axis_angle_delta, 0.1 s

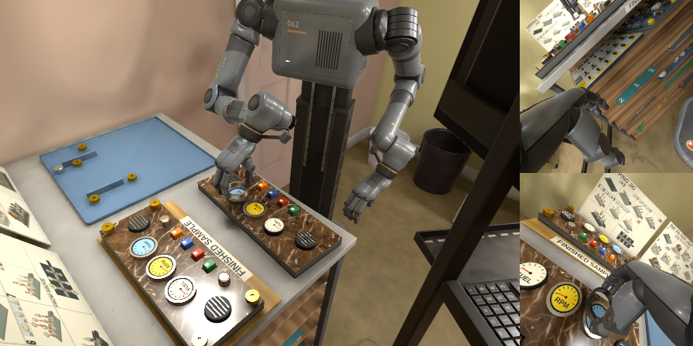R 532 -46 962, 1 -1 -100, 91 -42 1, 55, tips 17 4 124, 26 76 125, 6 76 124, -13 42 57. L 252 251 782, 0 0 -100, -87 50 0, 80, tips 17 2 123, 28 -94 124, 6 -95 125, -17 -96 121. Base. Camera 1131 313 1533, -72 -35 -60, -44 90 1

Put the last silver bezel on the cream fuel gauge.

right position: 1.4 5.6 0.0; rotation: 1.00 -0.08 0.02 0.7; gripper: 4.0; thumb: 0.1 1.8 -0.1; index: -0.1 -1.0 -0.1; middle: 0.0 -0.8 -0.2; ring: 0.0 -0.1 0.0
left position: 0.0 0.0 0.0; gripper: 8.0; thumb: 0.0 0.0 0.0; middle: 0.0 0.1 0.0; ring: 0.0 0.0 0.0
base: 0.0 0.0 0.0
